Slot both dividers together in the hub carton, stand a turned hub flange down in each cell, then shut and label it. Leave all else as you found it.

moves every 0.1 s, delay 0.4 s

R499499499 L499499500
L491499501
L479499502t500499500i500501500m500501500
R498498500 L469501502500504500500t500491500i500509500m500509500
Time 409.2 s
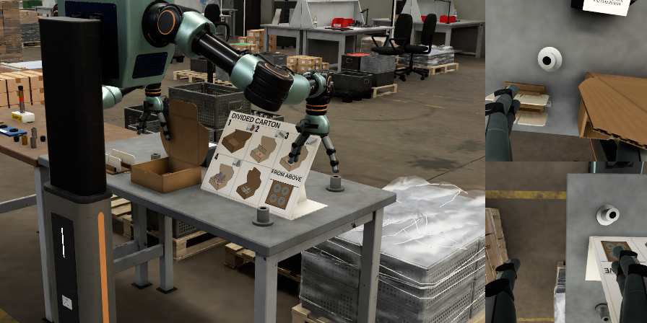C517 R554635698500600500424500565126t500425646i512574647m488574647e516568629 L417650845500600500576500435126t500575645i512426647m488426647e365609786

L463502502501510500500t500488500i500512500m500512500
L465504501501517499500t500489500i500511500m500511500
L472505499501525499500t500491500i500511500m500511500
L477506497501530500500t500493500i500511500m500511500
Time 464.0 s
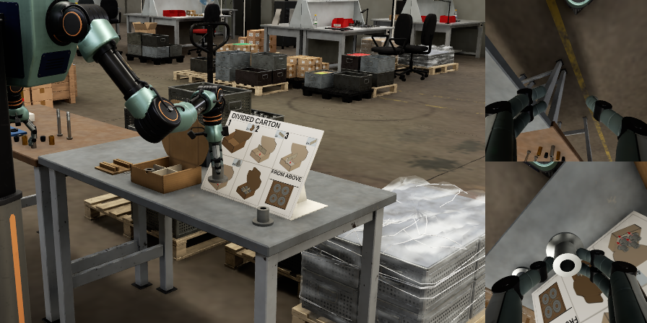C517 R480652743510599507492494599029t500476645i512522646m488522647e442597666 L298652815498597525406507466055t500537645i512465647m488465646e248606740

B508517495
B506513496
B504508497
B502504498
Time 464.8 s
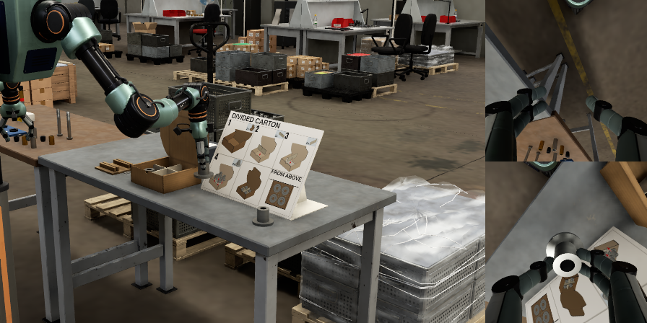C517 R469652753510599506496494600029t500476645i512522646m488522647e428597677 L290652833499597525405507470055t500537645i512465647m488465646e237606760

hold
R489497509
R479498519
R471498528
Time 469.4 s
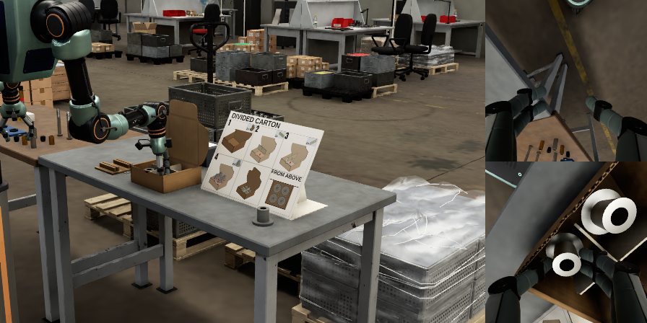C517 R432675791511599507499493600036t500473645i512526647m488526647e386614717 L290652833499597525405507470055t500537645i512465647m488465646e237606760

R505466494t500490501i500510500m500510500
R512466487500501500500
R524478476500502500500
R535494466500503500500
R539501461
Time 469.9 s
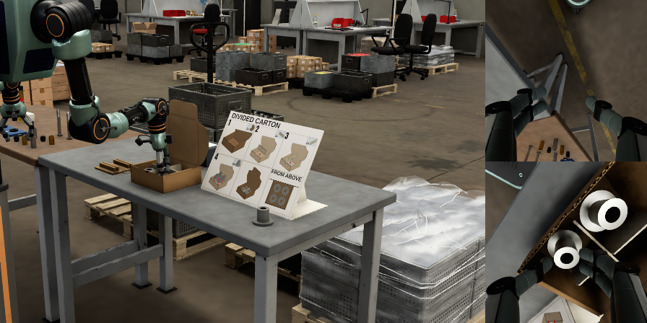C517 R432669790511599507499493600038t500471645i512526647m488527647e386614717 L290652833499597525405507470055t500537645i512465647m488465646e237606760

R540501460500502500500
R539501461500503500500
R539501461500503500500
R538501461500503501500
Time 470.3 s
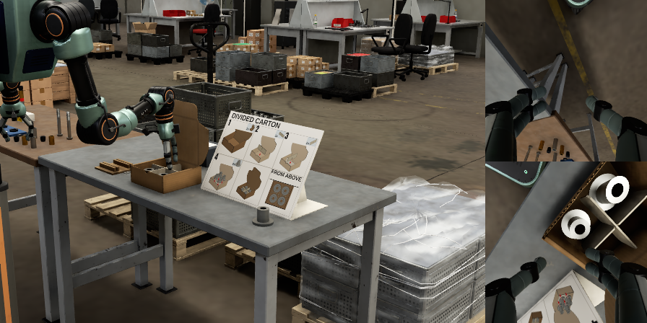C517 R442660781512599507501493600056t500463645i512535647m488535647e396614708 L290652833499597525405507470055t500537645i512465647m488465646e237606760

R538501461500503500500
R539501461500502500500
R539501460500502500500
R538501461500503500500
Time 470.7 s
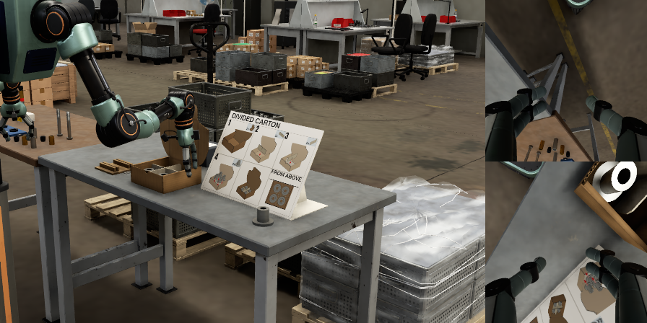C517 R460661764512599506505493600056t500463645i512535647m488536647e414608691 L290652833499597526405507470055t500537645i512465647m488465646e237606760

R539501460500503500500
R538500461500502500500
R538500462500502500500
R538501462500503499500
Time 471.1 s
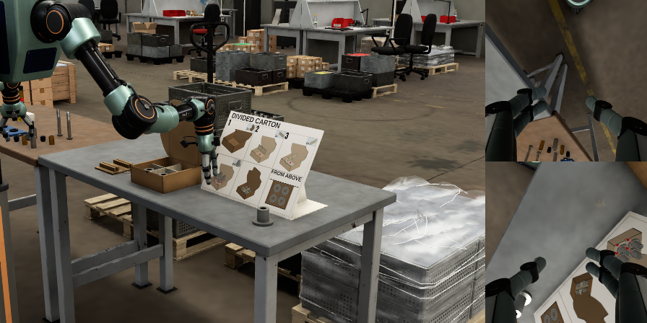C517 R477662748511599506509493599056t500463645i512535647m488536647e428597677 L290652833499597526405507470055t500537645i512465647m488465646e237606760

R538501461500503499500
R537500462500502500500
R535500464500502500500
R527500471500502499500
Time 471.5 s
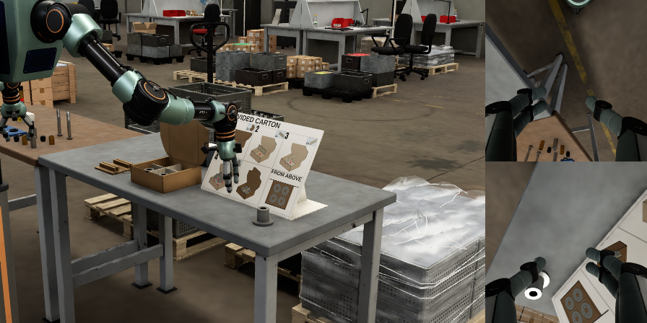C517 R495662731511599506513493599056t500463645i512535647m488536647e437585670 L290652833499597526405507470055t500537645i512465647m488465646e237606760

R519499479
R510499489499501499500
hold
hold
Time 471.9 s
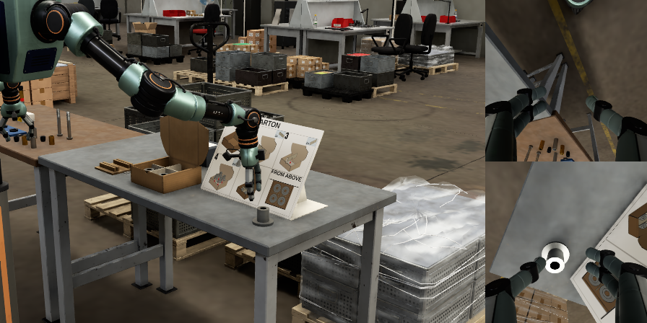C517 R512663714511599505517493598056t500463645i512535647m488536647e441580671 L291652833499597526405507470055t500537645i512465647m488465646e237606760

hold
hold
hold
R498498500
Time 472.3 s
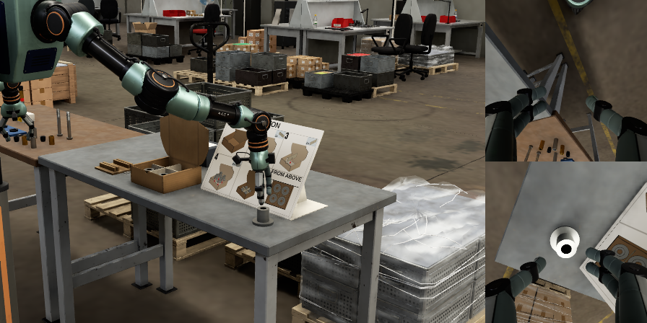C517 R518664709512599505518493598056t500463645i512535647m488536647e443580673 L291652833499597526405507470055t500537645i512465647m488465646e237606760

hold
hold
hold
R500507500t500501500i500499500m500499500
R500517501501500500500t500509499i500493499m500493499
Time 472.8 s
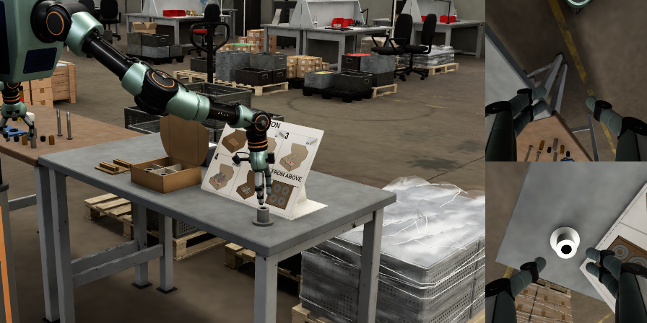C517 R517664709512599505518493598056t500463645i512535647m488536647e442580673 L291652833499597526405507470055t500537645i512465647m488465646e237606760

R499520501t500503500i500497500m500496500
R499517500500499500500t500508499i500494499m500494499
R499516500t500516496i500487497m500487497
R499512500t500500501i500499500m500499500
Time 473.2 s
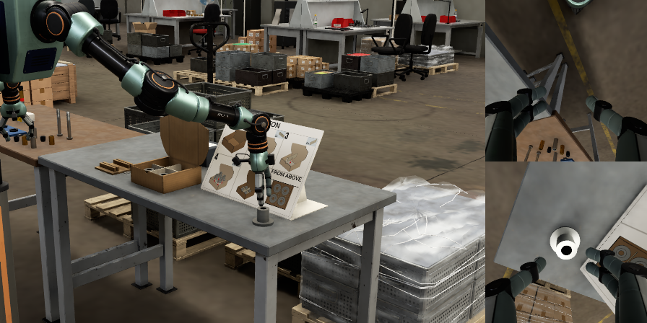C517 R517666709512599505518493598056t500463645i512535647m488536647e442581674 L290652833499597526405507470055t500537645i512465647m488465646e237606760

R499506499t500496501i500503501m500503501
Rt500491502
hold
Rt500504500i500496500m500496500
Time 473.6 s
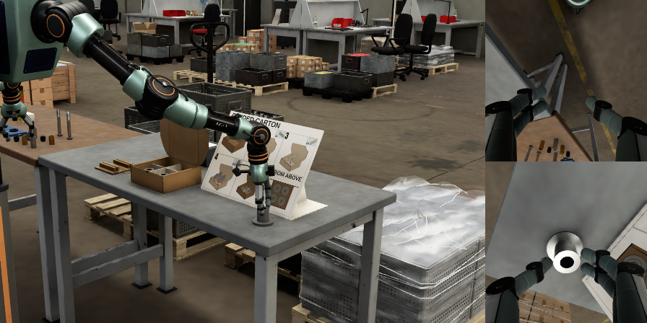C517 R518674709511599505517493598033t500475643i512525645m488526645e442585681 L291652833499597526405507470055t500537645i512465647m488465646e237606760

Rt500510500i500490500m500491500
Rt500504499i500497499m500497499
Rt500513497i500490498m500489498
R499499500t500504500i500500501m500495500
Rt500510498i500492499m500492499
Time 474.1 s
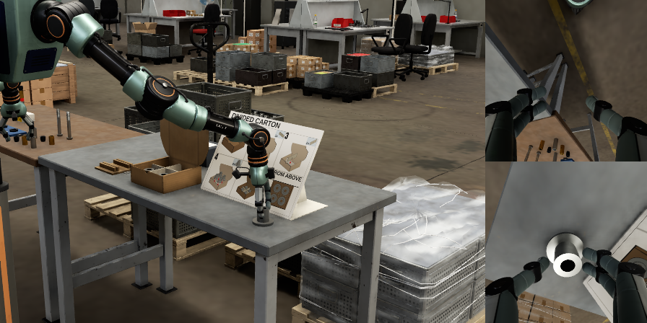C517 R517675709511599505517493598046t500468645i512530647m488530647e441585683 L290652833499597526405507470055t500537645i512465647m488465646e237606760

Rt500519493i500484495m500485495
Rt500526488i500479492m500480492
Rt500522491i500482494m500482494
hold
Rt500520492i500484495m500484495
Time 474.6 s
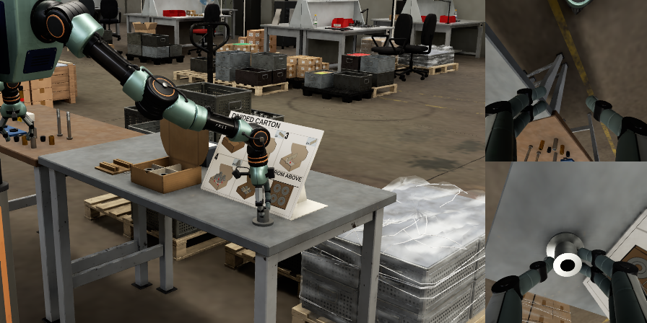C517 R517675709512599505517493598030t500476645i512523647m488523647e441585683 L290652833499597526405507470055t500537645i512465647m488465646e237606760

Rt500520493
Rt500519493
Ri500485495m500485495
hold
R499496500t500518494i500486496
R499484500m500486496
R498469501
R491460509
R482459519
R473469529500498500500t500516494i500487496m500487496
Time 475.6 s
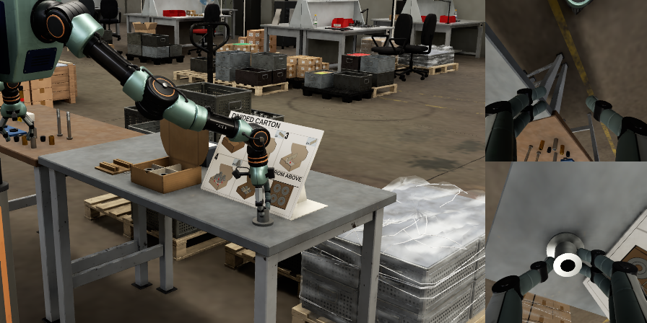C517 R517675709511599505517493598029t500477645i512522646m488523646e441585683 L290652833499597526405507470055t500537645i512465647m488465646e237606760

R468479538500497500500t500515494m500488496
R465486542t500515495i500488497
R465487543500498500500
R465487542501497500500
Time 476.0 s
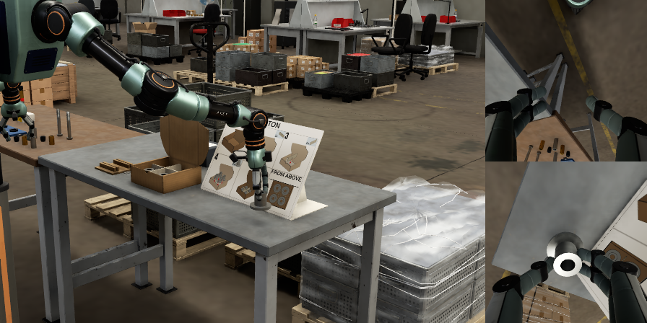C517 R514661714512599505517493598029t500477645i512523646m488523646e442579671 L291652833499597526405507470055t500537645i512465647m488465646e237606760

R465487542501497501500t500514495i500488496m500489497
R465488542500497501500i500489496
R464490543500497500500
R464492542500497500500
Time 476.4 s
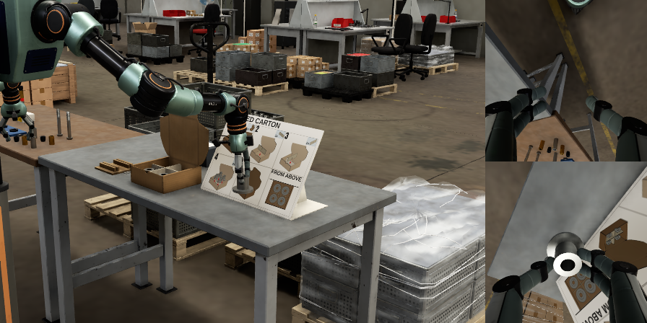C517 R500655731512599505514494599029t500477645i512523647m488523646e440581670 L291652833499597526405507470055t500537645i512465647m488465646e237606760

R464493542500497500500i500489497
R464495542
R465497542501498500500
R465498542501497500500
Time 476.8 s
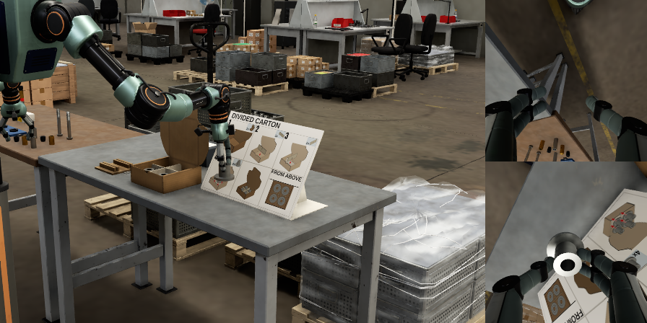C517 R485651749511599506509493599029t500477645i512523647m488523646e434592679 L291652833499597526405507470055t500537645i512465647m488465646e237606760

R464499542500497500500
R464501541500497500500
R464501542500497500500
R466500540500497500500
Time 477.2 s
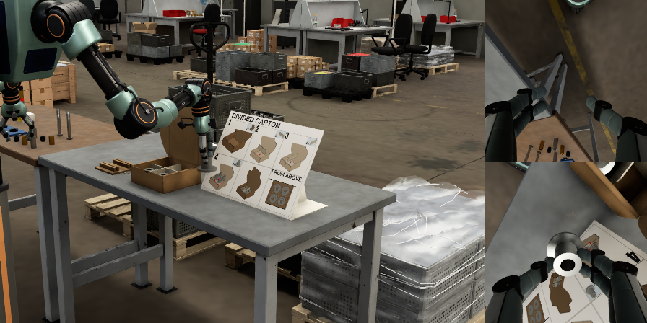C517 R471650765511599506506493600029t500477645i512523647m488523647e423604696 L291652833499597526405507470055t500537645i512465647m488465646e237606760

R468500537
R474500530501498500500
R482499521
R491498509
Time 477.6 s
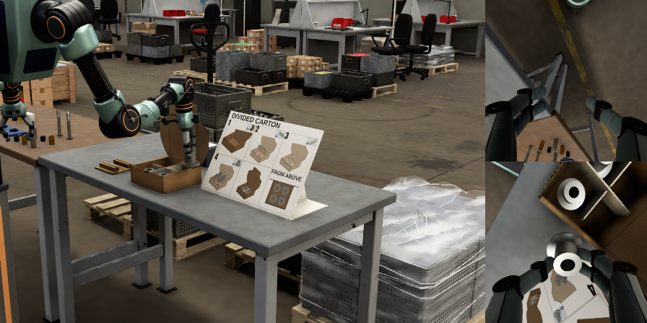C517 R454651786510599506501493600029t500477645i512523647m488523647e408609715 L290652833499597526405507470055t500537645i512465647m488465646e237606760

hold
R500498498
hold
hold
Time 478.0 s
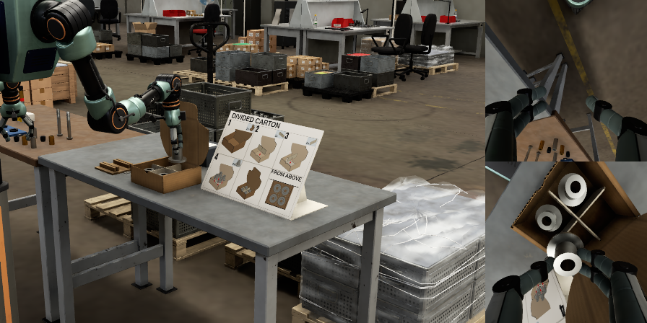C517 R442652800510599507498493600029t500477645i512523647m488523647e397609728 L290652833499597525405507470055t500537645i512465647m488465646e237606760

hold
hold
R500498498
hold
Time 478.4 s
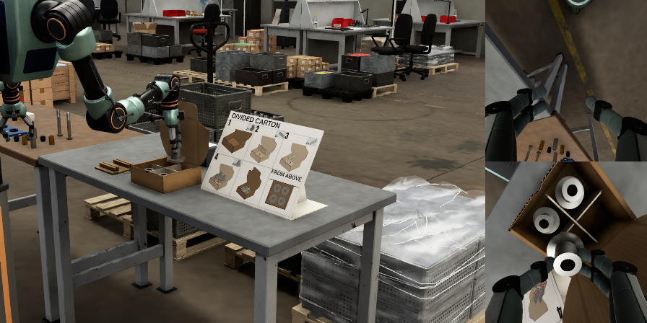C517 R442652801510599507498493600029t500477645i512523647m488523647e397609728 L290652833499597526405507470055t500537645i512465647m488465646e237606760

hold
hold
R508504507500499499500t500513496m500490497
R514511514
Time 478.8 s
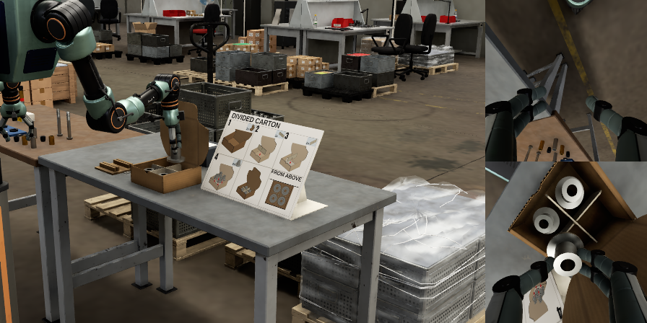C517 R442652801510599507498493600029t500477645i512523647m488523647e397609728 L290652833499597525405507470055t500537645i512465647m488465646e237606760

R513518512
R507523506
R503526501
R500525499
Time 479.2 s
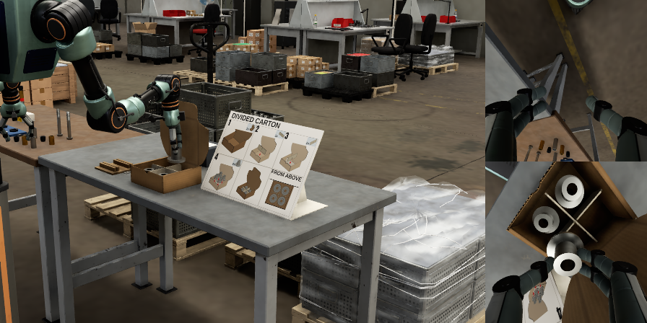C517 R443653802510599507498493600029t500477645i512523647m488523647e398608729 L290652833499597526405507470055t500537645i512465647m488465646e237606760

R499522499
R499519499
R500513499
R500510499t500509497i500492498m500493498
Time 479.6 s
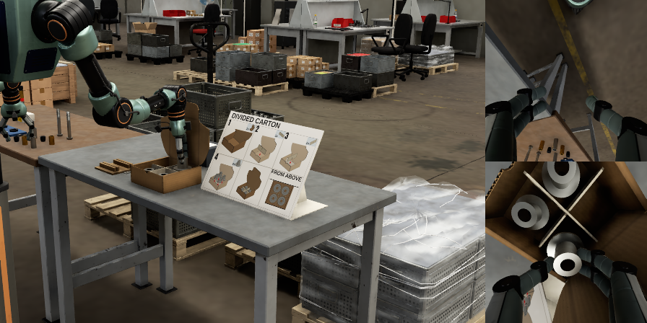C517 R447664806510599507498493600029t500477645i512523647m488523647e401606733 L290652833499597525405507470055t500537645i512465647m488465646e237606760

Rt500503499i500497499m500498499
Rt500499500i500501500m500501500
R499500499t500498500i500502500m500502500
Rt500497500i500503500m500503500
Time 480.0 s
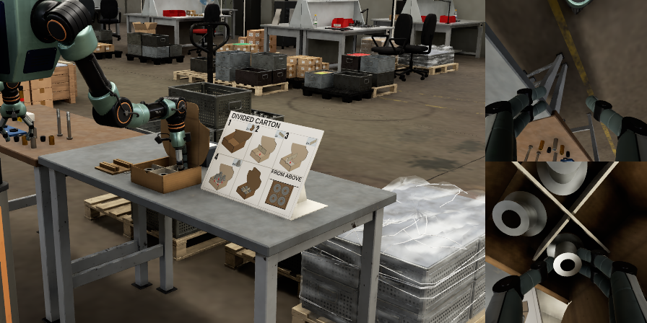C517 R447673806511599507498493600029t500477645i512523647m488523647e401606733 L290652833499597525405507470055t500537645i512465647m488465646e237606760

hold
Ri500502500m500503500
R500499499
hold
hold
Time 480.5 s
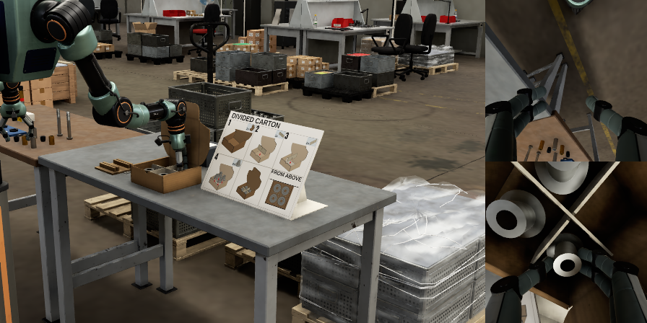C517 R447674806511599507498493600034t500474646i512525647m488525647e401605733 L290652833499597526405507470055t500537645i512465647m488465646e237606760

hold
Rm500502500
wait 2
R499489498
R498479497
R496473495m500499500
R494472494t500503500i500496500m500496500
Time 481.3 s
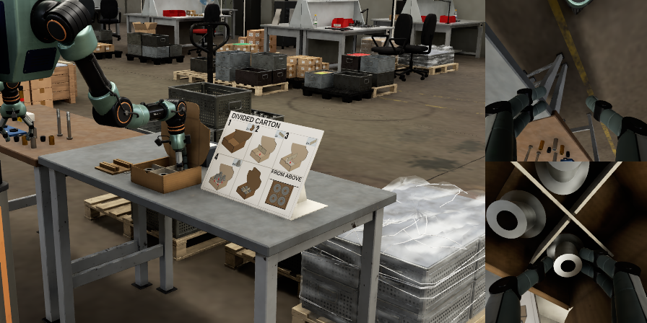C517 R447675806511599507497493600037t500473646i512527647m488527647e401605733 L290652833499597525405507470055t500537645i512465647m488465646e237606760

R495475494t500503499i500497499m500497499
R496480495t500510497i500492498m500492498
R498489497t500502500i500498500m500498500
Rt500507498i500494499m500494499
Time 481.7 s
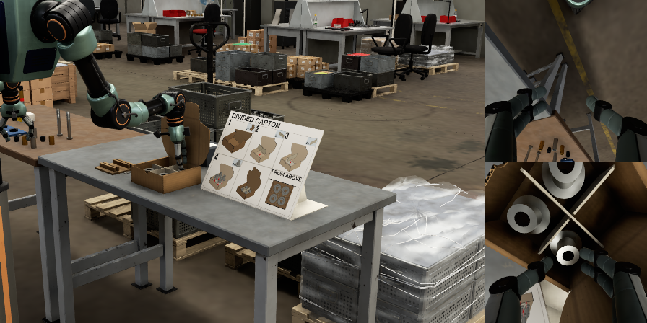C517 R446666805511599508497493600038t500473646i512527647m488528647e400607731 L290652833499597525405507470055t500537645i512465647m488465646e237606760

Rt500496502i500502501m500500501
Rt500497501
Rm500502501
B500501495
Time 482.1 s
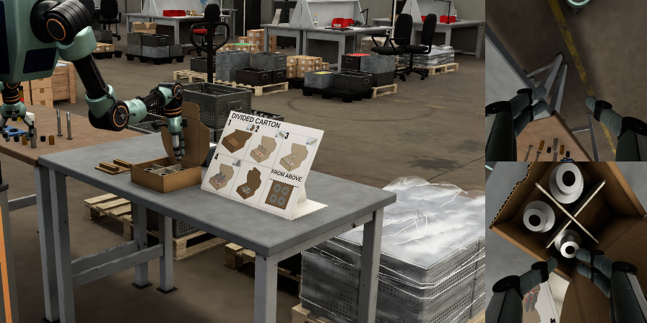C517 R444659803511599507498493600026t500479644i512521646m488523646e398608730 L290652833499597525405507470055t500537645i512465647m488465646e237606760

B501503487
B502505477
B503507468
B504509460
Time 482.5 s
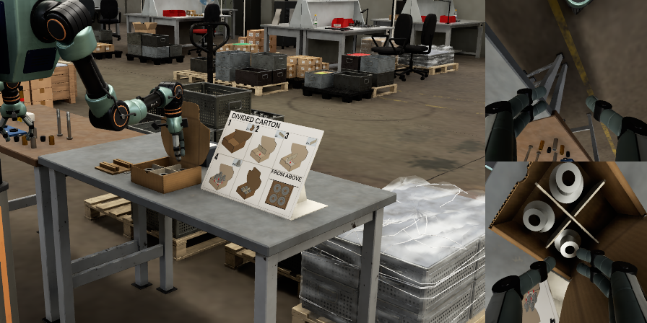C517 R445659803511599507498493600029t500476645i512522646m488522646e399607730 L290652833499597525405507470055t500537645i512465647m488465646e237606760

B505511452
B506512444
B507513438
B507514433
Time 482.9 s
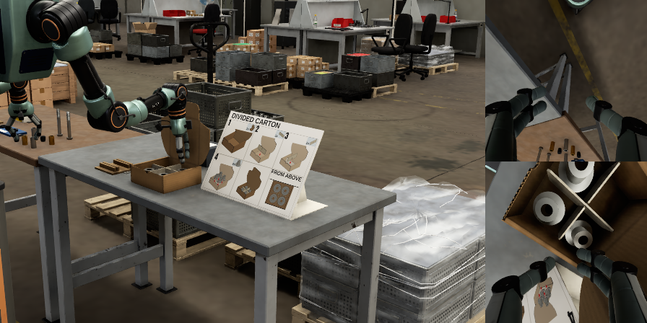C517 R450659795511599506506493600030t500476645i512523647m488523647e398607727 L298652837501597526403507477055t500537645i512465647m488465646e239606767

B507516428
B507516425
B508517422
B509517419
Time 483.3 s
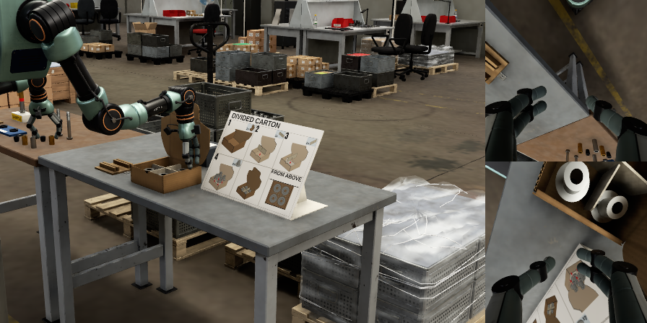C517 R459659776512599504523493597030t500476645i512523647m488523647e396607718 L317652844505597525400507495055t500537645i512465647m488465646e246606785

B509517420
B508517419
B508517420
B508516425
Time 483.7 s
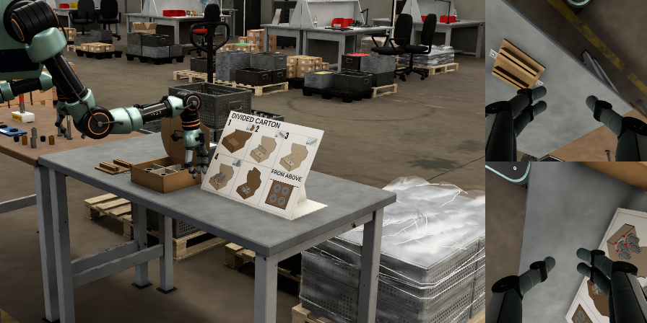C517 R465659749513599501545493589030t500476645i512523647m488523647e391607707 L343652848511597523402507518055t500537645i512465647m488465646e260606806

R498499499 B507515430
B506514435
B506513439
B506511448
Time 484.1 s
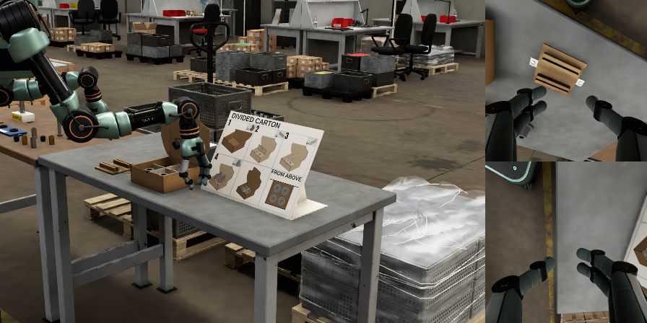C517 R466659720513599498565493575030t500476645i512523647m488523647e383607697 L371652845516597520409507541055t500537645i512465647m488465646e281606825

B505510454
B503509463
B502506472
B502504481
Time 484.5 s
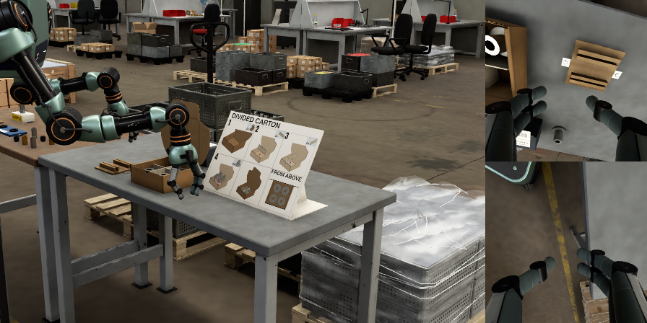C517 R460659697512599496578493562030t500476645i512523647m488523647e375608690 L392652838520597516419507558055t500537645i512464647m488465646e300606836

B501502490
hold
hold
hold
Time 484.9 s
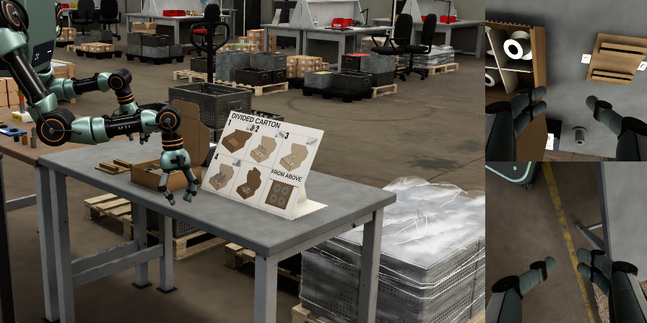C517 R456659685512599494584493553030t500476645i512523647m488523647e370608687 L403652833521597514425507566055t500537645i512464647m488465646e312606841

L499501515
L499503531
L499505543
L499506549
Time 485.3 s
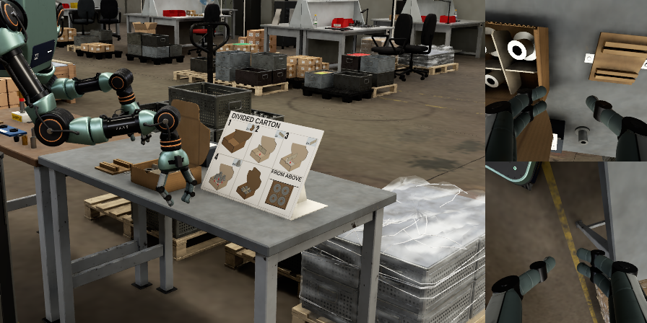C517 R455659684512599494585493552030t500476645i512523647m488523647e369608687 L404652832521597514426507567055t500537645i512464647m488465646e314606842

L502506551
L506506549
L516506546
L525506543
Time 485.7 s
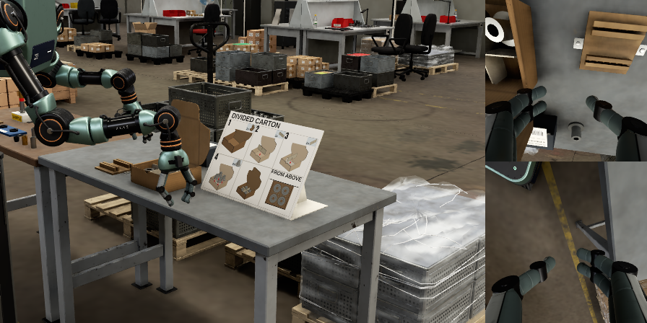C517 R455659684512599494585493552030t500476645i512523647m488523647e369608687 L403654847521597514426506567055t500537645i512464647m488465646e315594859

L531505539
L535506538
L536506537
L536506535501499500500
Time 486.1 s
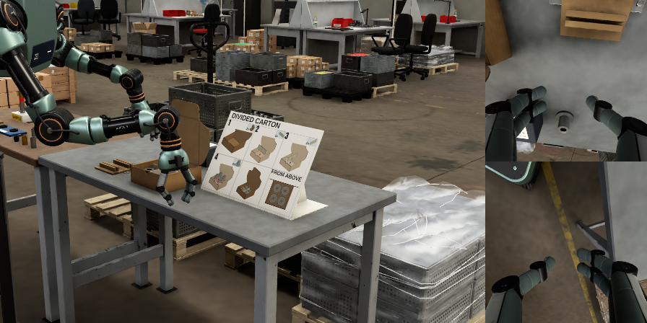C517 R455659684512599494585493552030t500476645i512523647m488523647e369608687 L409657869521597514426507567055t500537645i512464647m488465646e320576875

L535506534
L532505532
L526503525
L518502517
